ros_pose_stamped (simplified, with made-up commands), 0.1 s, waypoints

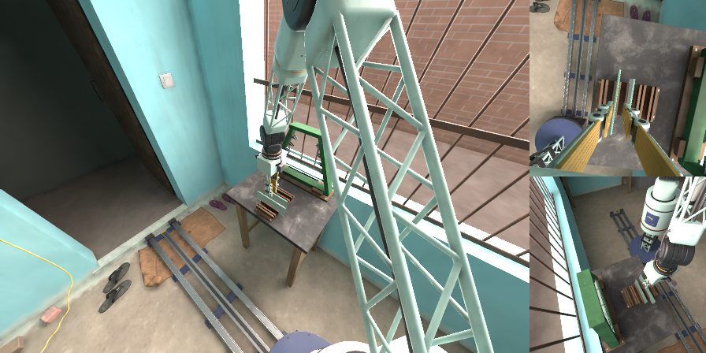R 707 294 156, 2 -2 -100, 86 -50 3, 24. Base. Camera 62 224 848, 73 12 -68, 17 -99 0
pose: {position: {x: 0.7065, y: 0.2943, z: 0.1555}, orientation: {x: 0.867, y: 0.498, z: 0.004, w: 0.014}}
gripper: {position: 0.0240}
base: {forward: 0.0000, left: 0.0000, turn_left: 0.000}

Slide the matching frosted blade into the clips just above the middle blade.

pose: {position: {x: 0.7017, y: 0.2959, z: 0.1394}, orientation: {x: 0.867, y: 0.498, z: 0.001, w: 0.000}}
base: {forward: 0.0002, left: 0.0005, turn_left: 0.000}
